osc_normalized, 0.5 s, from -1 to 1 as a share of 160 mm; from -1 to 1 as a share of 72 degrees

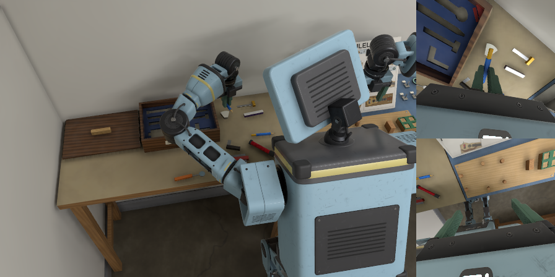R 322 -174 272, 0 0 -100, 0 -100 0, 110. L 540 255 106, 1 0 -100, 34 -94 0, 10. Base. Camera -473 448 1183, 62 -7 -79, -14 -99 -3

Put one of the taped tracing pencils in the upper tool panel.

[0.000, 0.000, 0.000, 0.000, 0.000, 0.000, -1.00, 0.100, 0.463, 0.019, 0.001, 0.004, 0.568, 0.86, 0.000, 0.000, 0.000]
